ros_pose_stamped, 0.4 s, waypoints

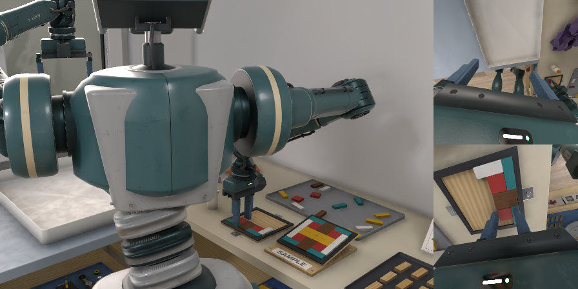R 306 -287 25, 0 0 -100, -40 92 0, 34. L 527 148 376, 0 0 -100, 0 -100 0, 110. Base. Camera -805 153 611, 91 -30 -30, -31 -95 1
right_pose: {position: {x: 0.3059, y: -0.2868, z: 0.0250}, orientation: {x: 0.202, y: -0.979, z: 0.001, w: 0.001}}
right_gripper: {position: 0.0337}
left_pose: {position: {x: 0.5266, y: 0.1476, z: 0.3756}, orientation: {x: -1.000, y: -0.001, z: -0.001, w: 0.000}}
left_gripper: {position: 0.1100}
base: {forward: 0.0000, left: 0.0000, turn_left: 0.000}

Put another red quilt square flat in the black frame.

right_pose: {position: {x: 0.3064, y: -0.2873, z: 0.0321}, orientation: {x: 0.201, y: -0.980, z: 0.002, w: 0.001}}
left_pose: {position: {x: 0.5268, y: 0.1476, z: 0.3745}, orientation: {x: -1.000, y: -0.001, z: -0.001, w: 0.000}}
base: {forward: -0.0002, left: 0.0001, turn_left: 0.000}
